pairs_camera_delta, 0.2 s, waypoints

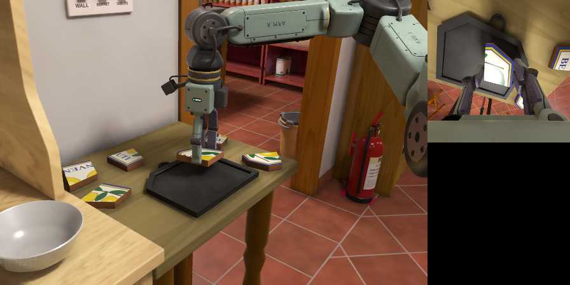R -26 13 829, -4 91 41, 26 -38 89, 57. Base. Camera 409, 4 -91 -41

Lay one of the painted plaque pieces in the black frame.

position x=+10 y=-3 z=+17 rotation rx=-0.5 ry=+15.7 rz=+6.8 grip=-9 | base forward=+0 left=+0 turn_left=+0.0
